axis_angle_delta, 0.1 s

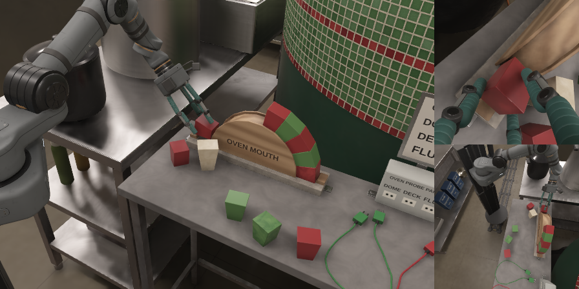R 619 231 80, 41 -52 -75, 46 -59 67, 58. Base. Camera 243 -755 819, 32 72 -62, 92 -38 3

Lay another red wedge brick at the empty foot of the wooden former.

position: 0.3 -0.4 -0.1; rotation: -0.83 -0.56 -0.03 0.2; gripper: 4.6
base: 0.0 0.0 0.0
